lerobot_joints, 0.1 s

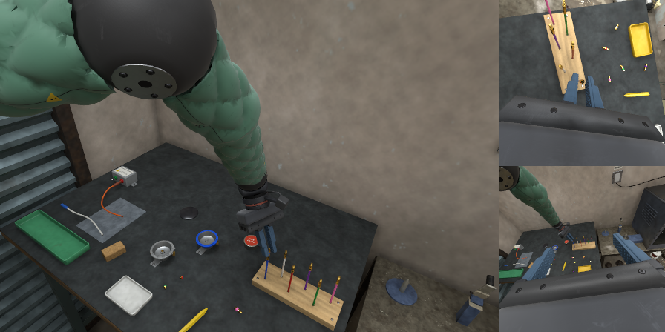R joints 46 47 -24 137 -108 63 11, 636 -120 560, 53 78 -34, 83 -55 5, 110. L joints 109 -15 142 101 99 65 33, 787 342 141, 24 -44 -87, -88 -48 0, 15. Torso joints 818. Camera 648 -154 727, 12 83 -54, 99 -11 6
{"right_j1.pos": 46.3, "right_j2.pos": 47.2, "right_j3.pos": -24.0, "right_j4.pos": 136.9, "right_j5.pos": -107.8, "right_j6.pos": 62.7, "right_j7.pos": 11.5, "right_grip.pos": 100, "left_j1.pos": 109.1, "left_j2.pos": -14.6, "left_j3.pos": 142.4, "left_j4.pos": 101.1, "left_j5.pos": 99.5, "left_j6.pos": 65.1, "left_j7.pos": 32.6, "left_grip.pos": 13, "t1.pos": 817.9}

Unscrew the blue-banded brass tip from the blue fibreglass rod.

{"right_j1.pos": 46.1, "right_j2.pos": 47.4, "right_j3.pos": -23.8, "right_j4.pos": 137.0, "right_j5.pos": -107.6, "right_j6.pos": 62.6, "right_j7.pos": 11.4, "right_grip.pos": 100, "left_j1.pos": 106.2, "left_j2.pos": -14.1, "left_j3.pos": 139.3, "left_j4.pos": 93.0, "left_j5.pos": 83.9, "left_j6.pos": 73.8, "left_j7.pos": 17.7, "left_grip.pos": 13, "t1.pos": 817.8}
